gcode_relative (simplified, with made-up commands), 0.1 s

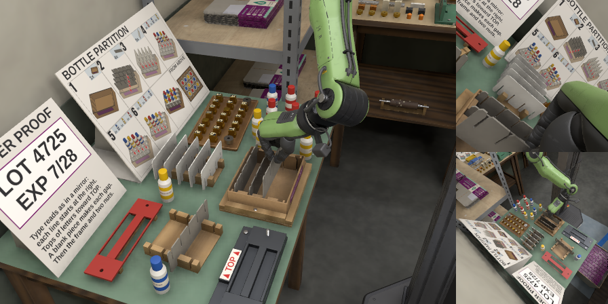R 107 -483 96, -21 -13 -97, -4 -99 14, 0, tips 15 40 124, 17 51 126, 7 45 62, -10 43 55. Base. Camera 794 -244 688, -70 -35 -62, -41 91 -5

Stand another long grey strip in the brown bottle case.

G91 G1 X0.0 Y0.0 Z0.0 A0.0 B0.0 C0.0 S0.3
